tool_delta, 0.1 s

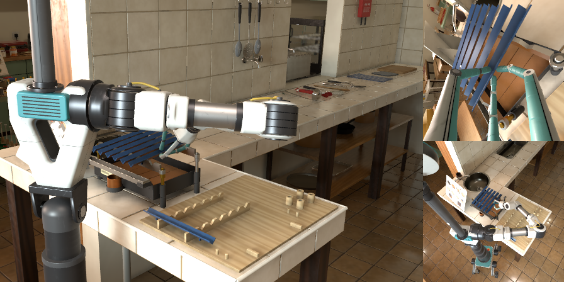R -159 581 1656, -51 65 56, 50 76 -43, 17, tips 0 -14 199, 13 8 199, -13 8 199. Base. Camera 743, 1 31 95, 100 -2 0

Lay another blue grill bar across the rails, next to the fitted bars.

R500500496500500500499t500500500i500499500m500499500 B500500500
